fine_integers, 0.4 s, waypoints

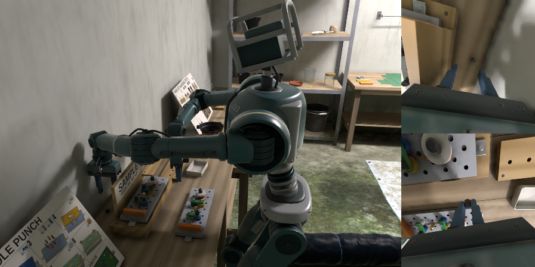R 359 -74 82, -1 -1 -100, 11 -99 1, 15. L 595 92 104, 0 1 -100, 100 0 0, 48. Base. Camera 50 1035 781, 17 -90 -40, -98 -18 -2
35936,-7402,8185,31238,1752,-158,1501,59515,9246,10375,-22189,-22151,-105,4808,0,0,0

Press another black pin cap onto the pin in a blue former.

29258,-12,7646,31229,2370,-112,3,59522,9252,10390,-22194,-22154,-107,4808,3,0,0
